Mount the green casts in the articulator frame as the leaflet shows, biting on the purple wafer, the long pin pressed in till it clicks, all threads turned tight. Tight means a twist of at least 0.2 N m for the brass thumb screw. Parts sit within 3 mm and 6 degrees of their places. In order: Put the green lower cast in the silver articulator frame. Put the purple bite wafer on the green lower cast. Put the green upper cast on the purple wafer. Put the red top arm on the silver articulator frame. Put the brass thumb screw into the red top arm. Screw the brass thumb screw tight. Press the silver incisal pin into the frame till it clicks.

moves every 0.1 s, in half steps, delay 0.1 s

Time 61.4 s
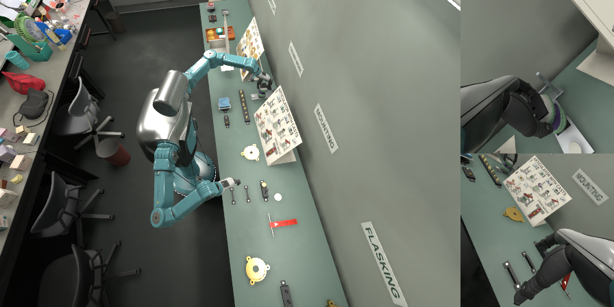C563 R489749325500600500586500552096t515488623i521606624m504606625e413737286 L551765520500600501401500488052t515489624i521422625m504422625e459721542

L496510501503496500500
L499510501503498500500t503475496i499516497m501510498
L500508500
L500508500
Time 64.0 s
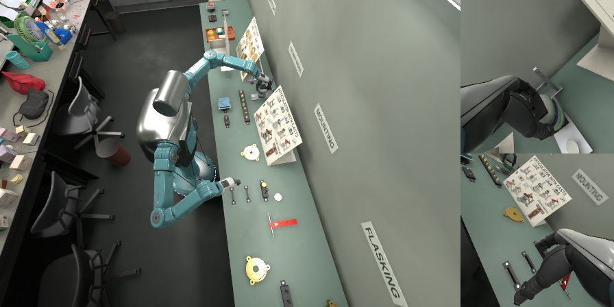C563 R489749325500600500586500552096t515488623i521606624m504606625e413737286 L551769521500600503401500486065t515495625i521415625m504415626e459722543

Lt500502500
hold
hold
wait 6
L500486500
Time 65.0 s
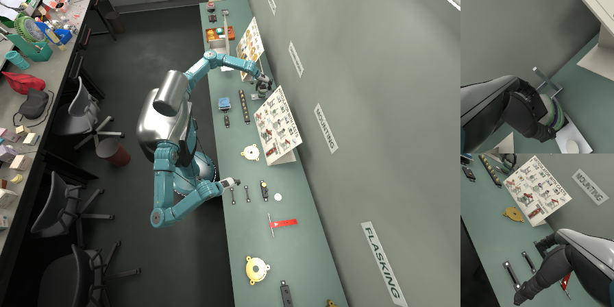C563 R489749325500600500586500552096t515488623i521606624m504606625e413737286 L551769521500600503401500486073t515497625i521410625m504410625e459722543

L499470499
L497448497
L493432493500502500500
L479426476500508500500
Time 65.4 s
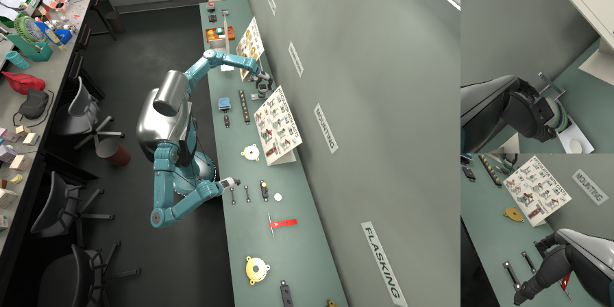C563 R489749325500600500586500552096t515488623i521606624m504606625e413737286 L550759520500600503401500486073t515497625i521410625m504409625e459719542

L461432457499514501500
L445450442497514500500
L436470431497514500500
L432488426499514501500
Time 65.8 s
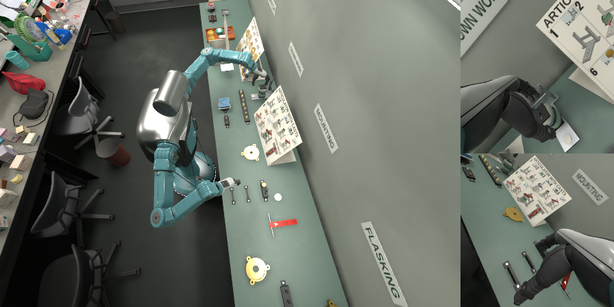C563 R489749325500600500586500552096t515488623i521606624m504606625e413737286 L539748509501600502400501496073t515497625i521410625m504409625e455717545

L434496425499516501500e480492511
L439502431499514501500
L446504441497512503500
L461504457497508503500
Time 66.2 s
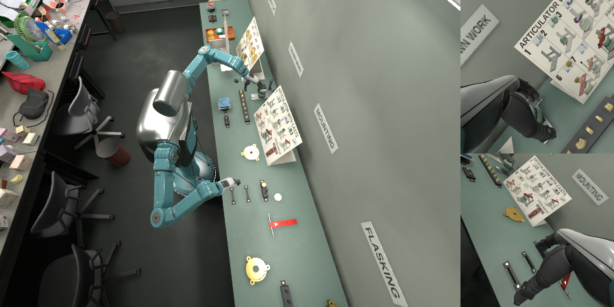C563 R489749325500600500586500552096t515488623i521606624m504606625e413737286 L526747494500600501400500506073t515497625i521410625m504409625e451716547

L475502471499506501500
L488500484
L494500494
hold
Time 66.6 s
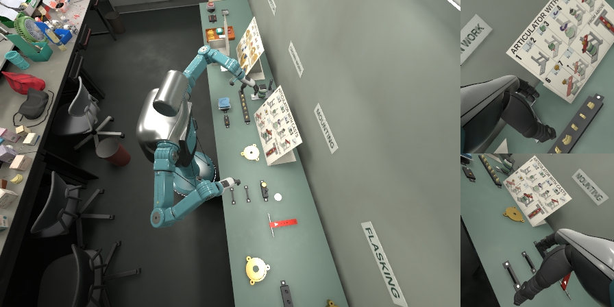C563 R489749325500600500586500552096t515488623i521606624m504606625e413737286 L523748490500600500400500509073t515497625i521410625m504409625e451716547

hold
B500499499
B503493490
B507483475
B511471458
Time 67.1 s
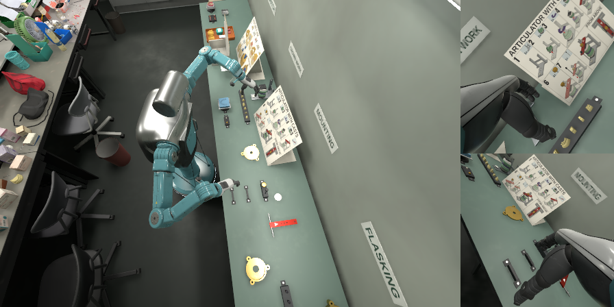C563 R486748319500600500587500549096t515488623i521606624m504606625e410737281 L526748483500600500401500512073t515497625i521410625m504409625e457716541

B513462445
L500498494500500500500 B515456438
B515456438
L500500500 B514460443
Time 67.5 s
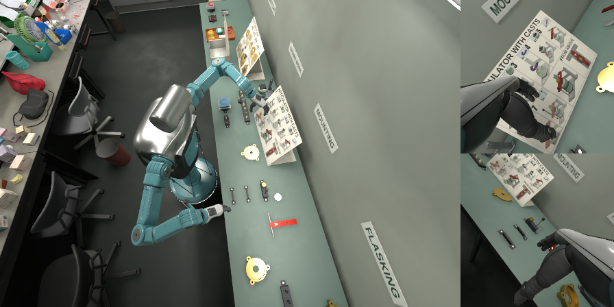C563 R471749283500600500595500532096t515488623i521606624m504606625e389737261 L539748437500600500405500530073t515497625i521410625m504409625e482716508

B511468453
B508478468
B504490485
B504494490
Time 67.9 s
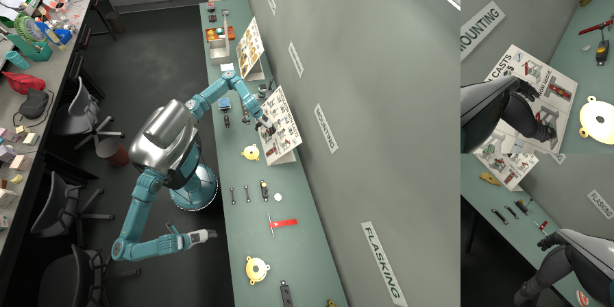C563 R459749264500600501598500522096t515488623i521606624m504606625e375737252 L543748410500600500408500540073t515497625i521410625m504409625e494716487

B510488479
B518477461
B525468447
B528462439
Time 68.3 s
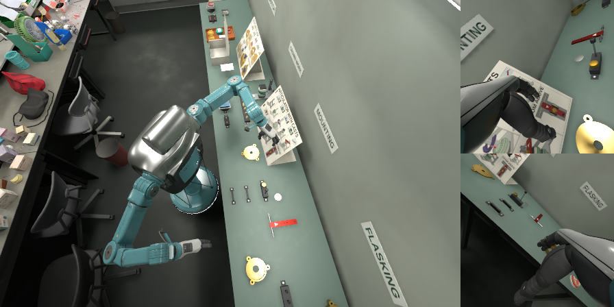C563 R449749248500600500599500511096t515488623i521606624m504606625e364737244 L548748384500600500413500550073t515497625i521410625m504409625e507716465

B529461437
B527465442
B522471453
B515480467
